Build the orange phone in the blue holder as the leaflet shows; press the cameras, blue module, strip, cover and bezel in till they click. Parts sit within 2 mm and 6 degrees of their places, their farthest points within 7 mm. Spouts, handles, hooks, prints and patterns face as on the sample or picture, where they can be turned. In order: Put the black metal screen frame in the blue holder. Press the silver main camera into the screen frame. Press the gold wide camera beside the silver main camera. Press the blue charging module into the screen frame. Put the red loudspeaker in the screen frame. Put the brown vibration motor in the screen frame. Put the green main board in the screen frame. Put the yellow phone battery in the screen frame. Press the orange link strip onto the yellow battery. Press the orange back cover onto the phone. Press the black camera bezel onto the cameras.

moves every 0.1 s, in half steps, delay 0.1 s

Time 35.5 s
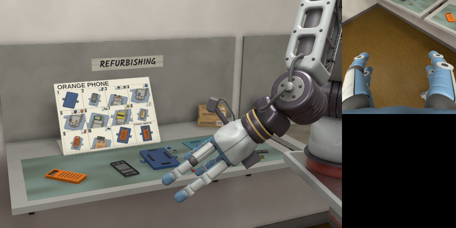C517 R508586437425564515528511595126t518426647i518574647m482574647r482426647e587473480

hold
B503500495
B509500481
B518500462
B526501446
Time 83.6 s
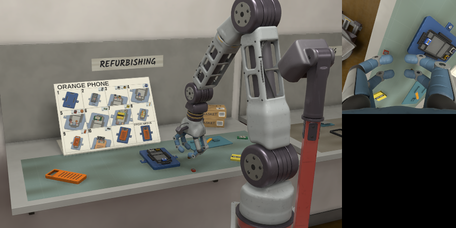C517 R518651620490598516429482568021t518482630i518518630m482518630r482482630e558519558

R540518480492552503500
R528522485494538503500
R519524490496524502500
R511516495500512502500
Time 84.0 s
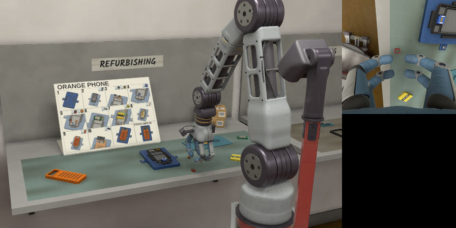C517 R525654617492599514456484588021t518482630i518518630m482518630r482482630e560518557

R504506498500504500500
hold
hold
R496510504492500495500
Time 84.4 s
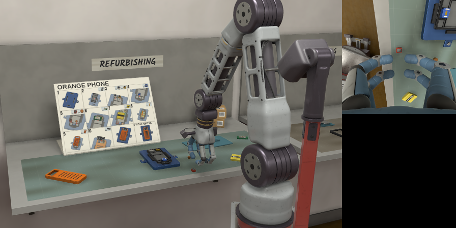C517 R526656616492599514459485590021t518482630i518518630m482518630r482482630e559519558

R493522507483502490500
R493532509479502488500
R495532506483502490500
R498532504490502495500
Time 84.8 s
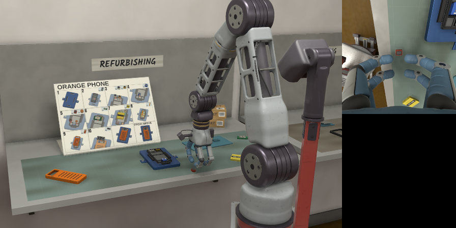C517 R525660617499600503459497591021t518482630i518518630m482518630r482482630e555521565

R500528502t500502500i500499500m500499500r500501500
R500520500t500501500
R500510500t500503499i500496498m500496498r500504498
R500504500t500502500i500498500m500498500r500502500
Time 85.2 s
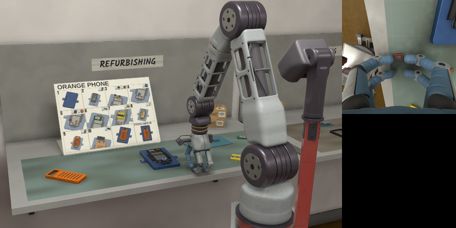C517 R525665617500600500460500592019t518483630i518518630m482517630r482483630e551524572

Rt500501500i500498500m500498500r500502500
Ri500500501m500500501r500500501
Ri500499500m500499500r500501500
Rt500503499i500495498m500495498r500505498
Rt500502501i500498501m500498501r500502501
Rt500504501i500496501m500496501r500504501
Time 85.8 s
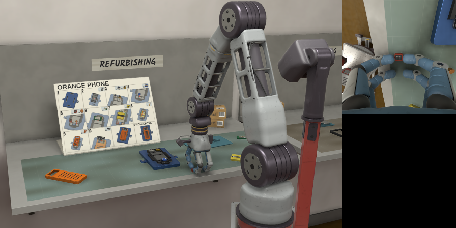C517 R525666618500600500460500592014t518485630i518514630m482514630r482486630e551524572

Rt500499501i500502501m500496501r500504501
Rm500495500r500505500
Rm500495500r500505500
Rm500495500r500505500
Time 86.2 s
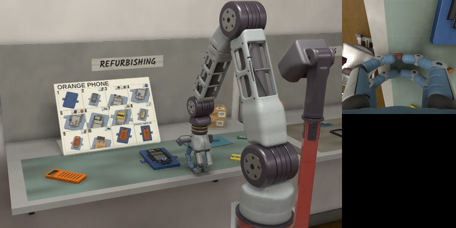C517 R525666618500600500460500592013t518485631i518515630m482509631r482491631e551524572

Rt500503499i500497499m500498499r500502499
Rt500505498i500493498m500496497r500504497
Rt500504500i500497501m500497500r500503500
Rt500502499i500499499m500497499r500503499
Rt500504498i500496498m500494497r500506497
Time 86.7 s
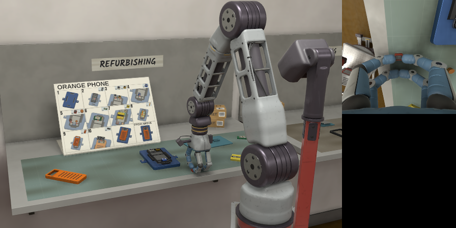C517 R525666618500600500460500592011t518487631i518514630m482506631r482494631e551524572

hold
Rt500504498i500494497m500494496r500506496
Ri500494498m500494497r500506497
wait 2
R500494500
R498484500
R496470502502500500500
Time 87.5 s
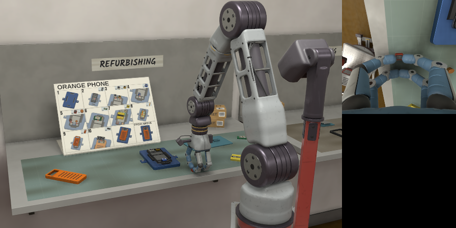C517 R525665617500600500460500592010t518488630i518514631m482506631r482494631e551524572

R489460505506500503500t500505498i500492496m500492496r500508496
R473452509513498509500
R454450516521498514500t500506497i500491495m500491495r500509495
R433458523519500514500
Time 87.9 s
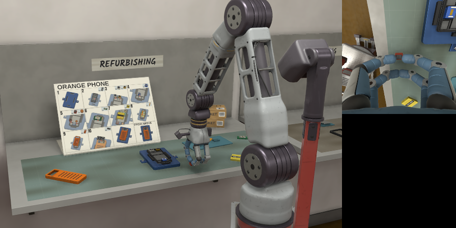C517 R522658619497600505460495591010t518488631i518514631m482506631r482494631e555521565

R416472532511500509500
R408492537502500504500
R410508535494502497500
R423524530485504490500
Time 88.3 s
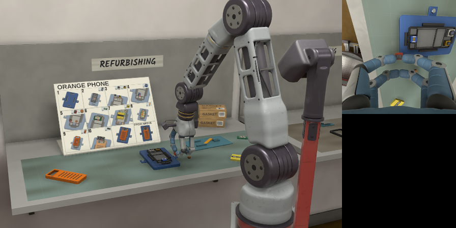C517 R507651625491599513460484590010t518488631i518514631m482506631r482494631e551521564

R441534524479502486500
R464536515483502488500
R483532508491500493500
R496518502496500498500
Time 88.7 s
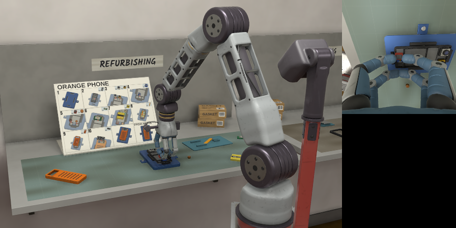C517 R494657630499600502461498592010t518488631i518514631m482506631r482494631e538529576

hold
hold
R500500500
hold
hold
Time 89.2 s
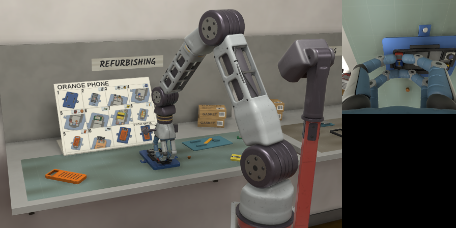C517 R494660630500600500461500592010t518488631i518514631m482506631r482494631e537530578

R502502500
R502504500
R502506500
R500506500
R500506500
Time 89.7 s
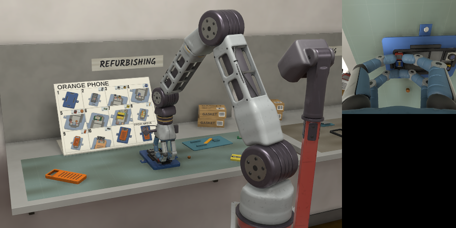C517 R494661630500600500461500592010t518488631i518514631m482506631r482494631e536531578

R500506500
hold
hold
hold
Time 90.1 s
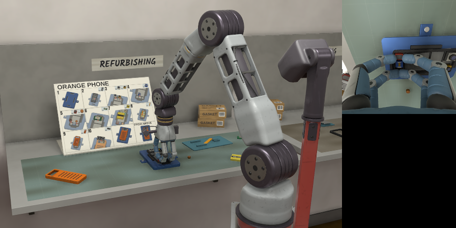C517 R494661630500600500461500592010t518488631i518514631m482506631r482494631e536531579

R500502500t500503499i500495498m500495498r500505498
R500500500t500500501i500499500m500499500r500501500
R500498500t500499500i500501500m500501500r500499500
R500496500
R500492500t500498500i500502500m500501499r500499499
R500486502t500496500i500505500m500507499r500493499
R508472505505500507500t500495500i500506500m500510500r500490500
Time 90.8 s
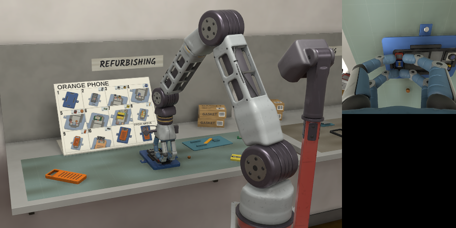C517 R494660630500600500461500592012t518487631i518515631m482507631r482493631e537530578

R521462510513502511500t500497500i500503500m500508500r500492500
R546458521521506514500
R567466535523508514500i500498500
R586476547517510510500i500497500
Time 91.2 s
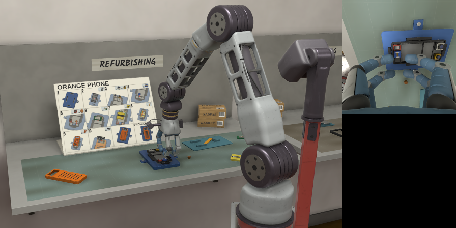C517 R498654632494599508463490592021t518482631i518520631m482516631r482484631e544526573

R593490552508510503500
R588506549504510498500
R574518542504510496500
R550528527504506498500
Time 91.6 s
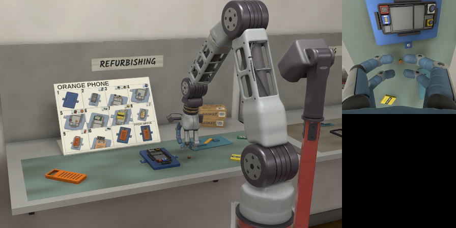C517 R516651642490598517470481594018t518482631i518517631m482517631r482483631e553523572

R529528515504504500500
R511518507
R504506502
hold
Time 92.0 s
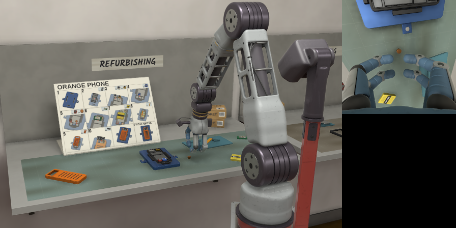C517 R523656646491598519474479594018t518482631i518517631m482517631r482483631e554525576

hold
R497510506489496493500
R495518512479492488500
R493526513473490487500
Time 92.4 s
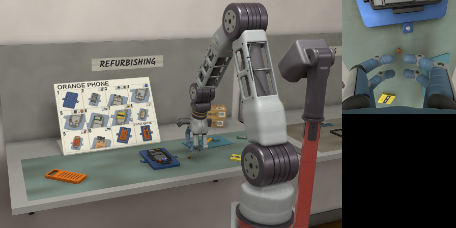C517 R523657647494599515471484595018t518482631i518517631m482517631r482483631e553525577

R495526510475490489500
R497532506483494492500
R500532504t500502500i500498500m500498500r500502500
R500524500t500501499i500498499m500498499r500502499
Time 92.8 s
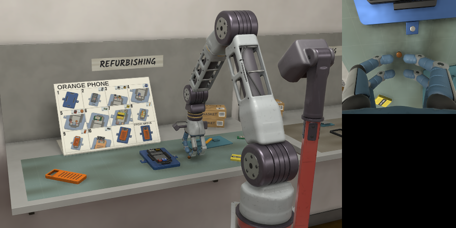C517 R522663648500600500466500594018t518483631i518517631m482517631r482483631e549531588

R500514500t500503498i500495497m500495497r500505497
Rt500502500i500499500m500499500r500501500
Rt500501500i500498500m500498500r500502500
R500500500t500500501i500500501m500501501r500500501
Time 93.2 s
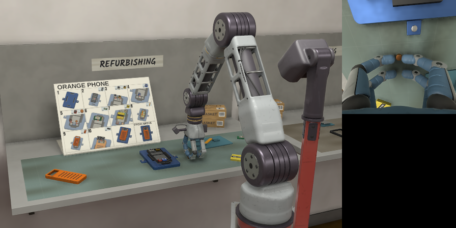C517 R522666648500600500466500594012t518485630i518514630m482514630r482487630e548533590

Rt500503501i500497501m500497501r500503501
Rt500505501i500496501m500496501r500504501
Rt500505500i500495500r500505500
Rt500499500i500500499m500495500r500505500
Rt500499499i500500499m500495500r500505500
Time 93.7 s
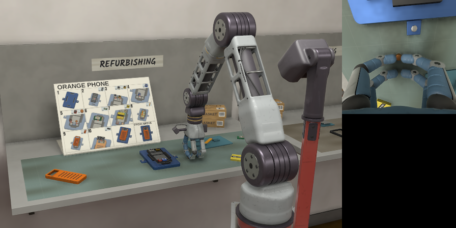C517 R522666648500600500466500594008t518488632i518512632m482510631r482490631e548533590

Rm500495500r500504500
Rt500503498i500496498m500498498r500502498
Rt500505498i500493497m500496496r500504496
hold
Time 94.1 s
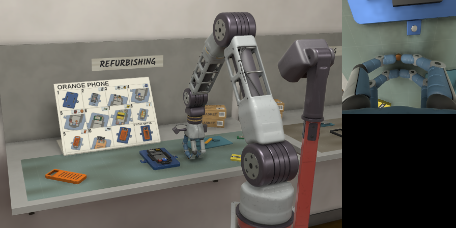C517 R522666648500600500466500594008t518488630i518511630m482507631r482494631e548533590

hold
R500494500t500504498r500504498
R500486500i500493497m500496498
R496470498504498500500t500505498
R491456493508498503500i500492496m500495497r500505497
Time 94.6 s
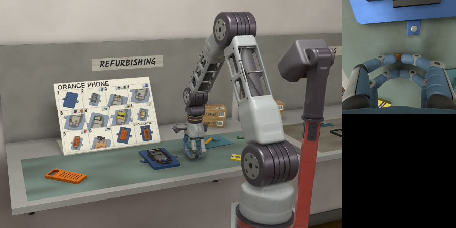C517 R522664648500600500466500594007t518488631i518511631m482506629r482494629e548532589

R474446479515498508500t500506497i500491496m500494497r500506497
R457448466519498512500t500507496i500490495m500493496r500507496
R437462451513496509500
R425484446504496504500
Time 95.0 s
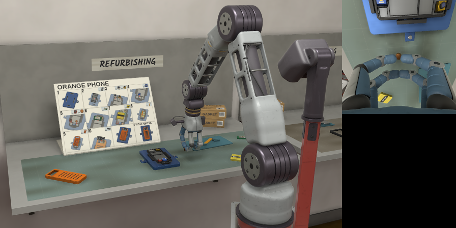C517 R517654645495599510465489593007t518488631i518511631m482506629r482494629e551526578

R429512451490496495500
R445530462481496490500
R466540479481496490500
R485534490489498493500
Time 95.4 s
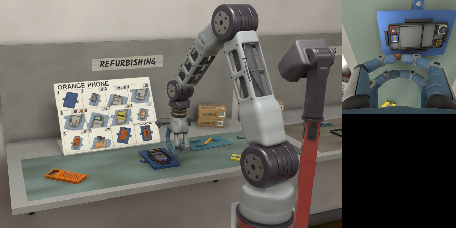C517 R504655635497600505462494592007t518488631i518511631m482506629r482494629e544527576

R494520497
R498506500498500500500
hold
hold
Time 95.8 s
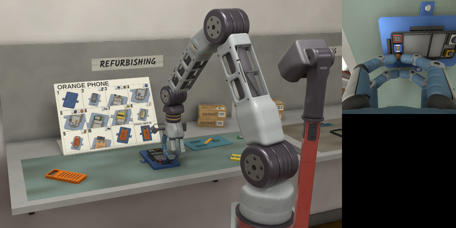C517 R502660633500600500461500592007t518488631i518511631m482506629r482494629e540530579

R502502500
R504502498
hold
R500502500
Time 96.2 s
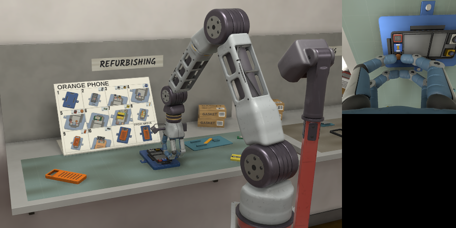C517 R502660633500600500461500592007t518488631i518511631m482506629r482494629e541530580

R500504502
R500506500
R500506500
R500506500
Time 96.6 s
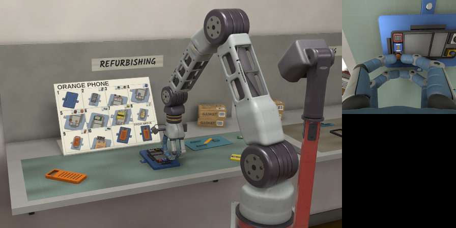C517 R502661633500600500461500592007t518488631i518511631m482506629r482494629e540530580

R500504500
hold
R500504500
hold
hold
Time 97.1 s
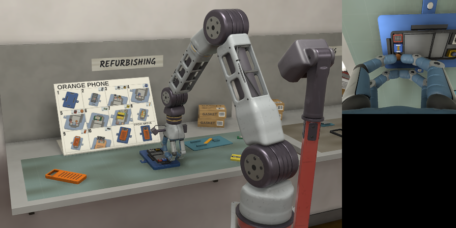C517 R502661633500600500461500592007t518489631i518511631m482506629r482494629e540530580

R500502500t500505497i500491495m500494497r500506497
R500500500t500502499i500496498m500497499r500503499
R500498500t500499500i500500501m500501500r500499500
R500496500i500501500
R500492500t500499500
R502486500m500503500r500497500
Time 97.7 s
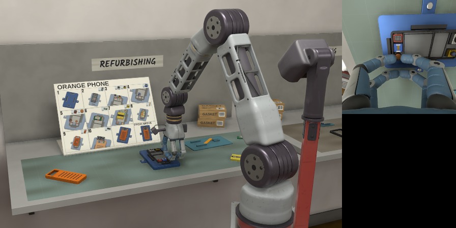C517 R502661633500600500461500592008t518488631i518511631m482508630r482493630e540530580

R510474505506506505500t500496500i500504500m500506501r500493501
R519464514511516507500t500493500i500507500m500510501r500490501
R535460528517528512500t500491501i500510500m500511501r500488501
R550466539520540516500t500490500i500511499m500512500r500488500
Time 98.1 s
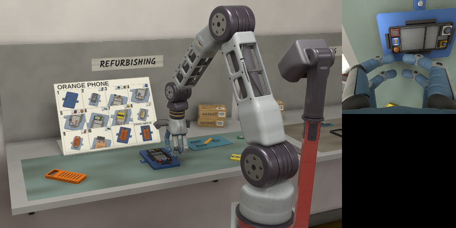C517 R504656635498600504466496594015t518484631i518515631m482513630r482487630e544527577

R567470551522552520500t500493500m500509500r500491500
R576476560522560520500
R584480569518566520500t500499499
R587484573512568517500
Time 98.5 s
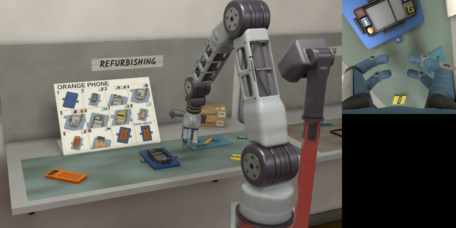C517 R518649647489597523507478597036t518474631i518526630m482525631r482475631e554523571

R589490575507568515500
R589494575503566514500t500501500
R589496575499566514500
R589498575499566514500
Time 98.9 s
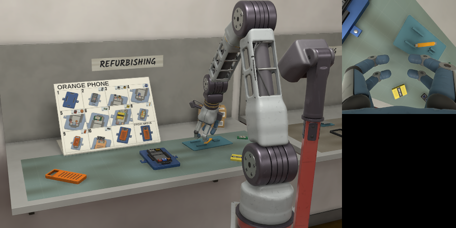C517 R536647663491594532554478581036t518474630i518526630m482525631r482475631e560523575

R589500577501564514500
R589504575501564514500
R589508575500562516500
R587512575501560514500
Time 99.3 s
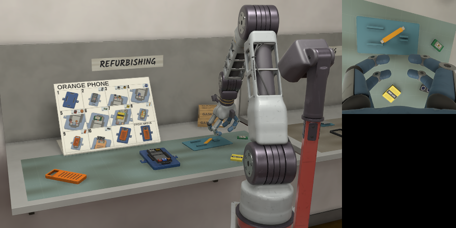C517 R555647678496594534586486548035t518475631i518526630m482526631r482475631e565527584

R587516575503560514500
R583520573503558514500
R574526562505548513500
R559530550505538511500
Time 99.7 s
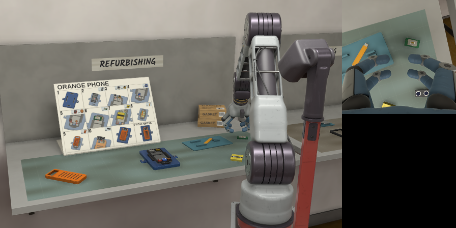C517 R571650692500594535599495513035t518475631i518526630m482526631r482475631e571533596

R539532534505526507500
R522530520504516502500
R507520507502506500500
hold
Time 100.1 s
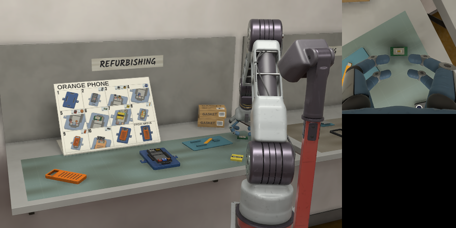C517 R580657700502593537600501492035t518475631i518526630m482526631r482475631e574539603

hold
R499506506488500501500
R501510512474500501500
R501512514464500502500
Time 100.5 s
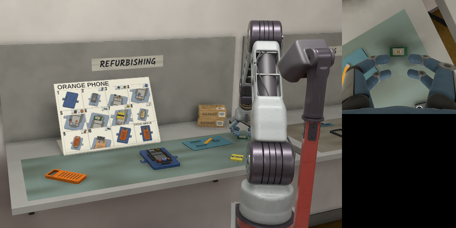C517 R580658701502595532600501492035t518475631i518526630m482526631r482475631e574540605

R501508512462500502500
R499512510464500502500
R499516508468500503500
R499522506480500502500
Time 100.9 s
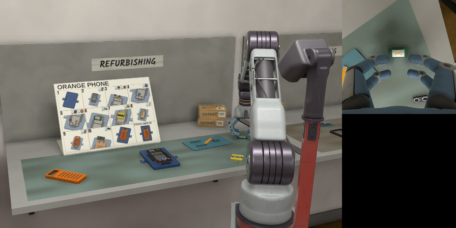C517 R580661702501600507600500492035t518475631i518526630m482526631r482475631e575549615

R500526504490500501500t500501500i500499500m500498500r500502500
R500520502
R500512502t500503499i500495499m500495498r500505498
R500506500t500502500i500497500m500498500r500502500
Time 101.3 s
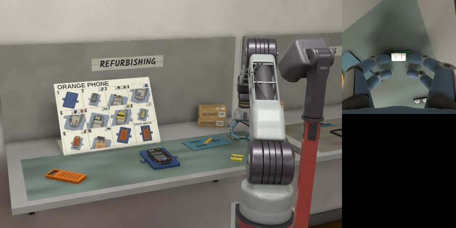C517 R580665703500600500600500492033t518476630i518525630m482524631r482476631e575556620

Rm500498499r500502499
Rt500502499i500496498m500495498r500505498
Rt500501500i500498500m500499500r500501500
Rt500504500i500496500m500497501r500503501
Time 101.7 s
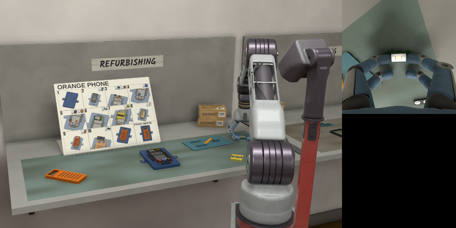C517 R580666703500600500600500492027t518478630i518521629m482520629r482481629e575556621

Rt500504501i500497502m500497502r500503502
Rt500499501i500501501m500496501r500504501
Rm500495500r500505500
Rm500495500r500505500
Rm500495500r500505500
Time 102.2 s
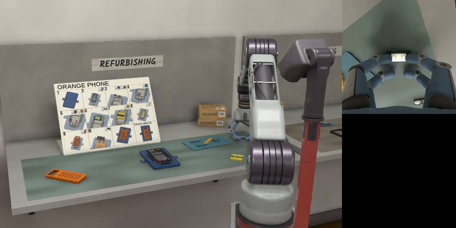C517 R580665703500600500600500492026t518479631i518520631m482516631r482484630e575556621

Rm500495500r500505500
Rm500495500r500505500
Rm500495500r500505500
Rm500495500r500505500
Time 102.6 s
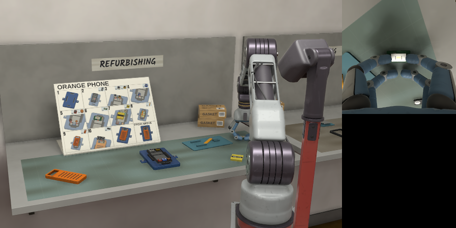C517 R580665703500600500600500492026t518479631i518521631m482510631r482490631e575556621

Rt500503499i500498499m500499499r500501499
R500500500t500506498i500494498m500496497r500504497
Rt500507498i500493498m500495497r500505497
hold
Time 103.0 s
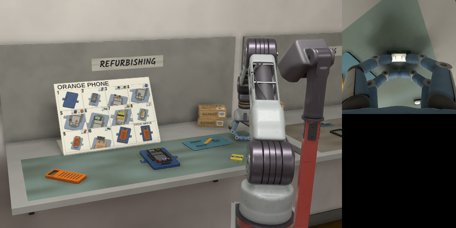C517 R580665703500600500600500492024t518480630i518520630m482507630r482493630e575556621

Ri500492497m500495497
Rt500506498i500491496m500494497r500505497
Rt500506497i500490495m500494496r500506496
hold
R500500500
R500494500
R500486500
R494470495504500498500
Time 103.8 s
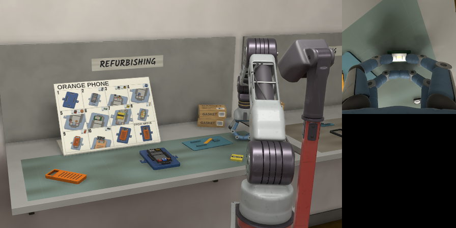C517 R580665703500600500600500492023t518481631i518521631m482506629r482494629e575556620

R483458488510498499500
R464450476520496500500
R445452462528494501500
R427456450532492501500
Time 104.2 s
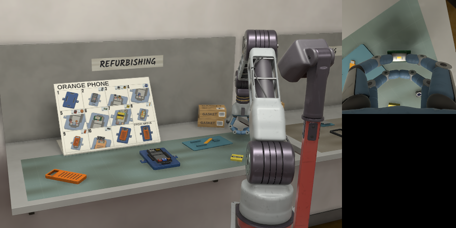C517 R575656700500600510600501493023t518481631i518521631m482506629r482494629e573548614

R413464443532490501500
R408472438528488503500
R408478437522488504500
R408484438512488503500
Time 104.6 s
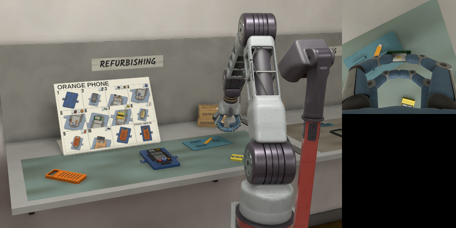C517 R557649688497595531600502501023t518481631i518521631m482506629r482494629e567534596

R405488440506486503500
R403492440500486504500
R405494440498484504500
R405498440498484504500
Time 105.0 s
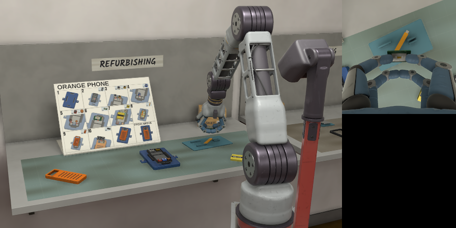C517 R538647676492594534599504511023t518481631i518521631m482506629r482494629e560528585

R405500442498484502500
R403504440494484501500
R403506440492482499500
R405510442486482497500
